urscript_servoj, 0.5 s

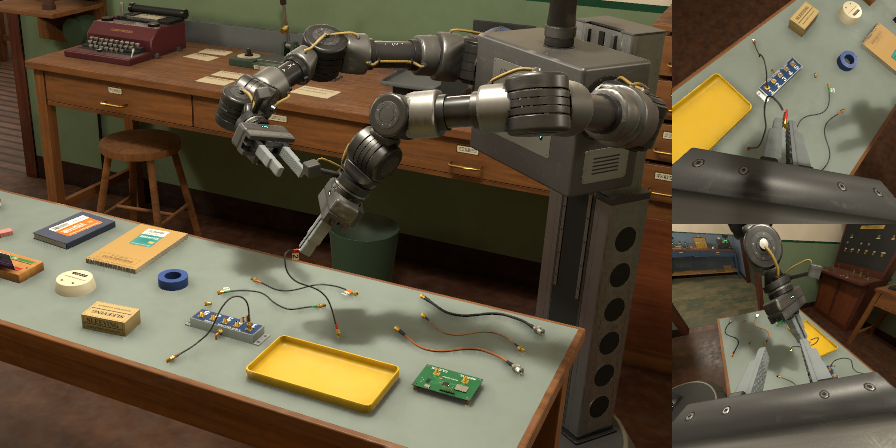R joints 97 15 -119 54 16 61 83, 675 10 252, -15 93 -33, 94 24 26, 44. L joints 109 24 -115 87 -49 -5 133, 702 156 158, 51 -20 -83, -36 -93 0, 7. Torso joints 661. Camera 1331 1505 849, -42 -82 -40, -89 45 2
servoj([1.6992, 0.2662, -2.0706, 0.9395, 0.2768, 1.0586, 1.4529]) # right
rq_move(152) # right
servoj([1.8991, 0.4252, -2.0000, 1.5210, -0.8565, -0.0815, 2.3270]) # left
rq_move(238) # left
set_torso([0.661])

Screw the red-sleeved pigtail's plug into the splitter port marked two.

servoj([1.6981, 0.2658, -2.0713, 0.9387, 0.2769, 1.0584, 1.4522]) # right
servoj([1.8641, 0.6219, -2.0055, 1.6804, -0.5393, -0.1155, 1.9628]) # left
rq_move(254) # left
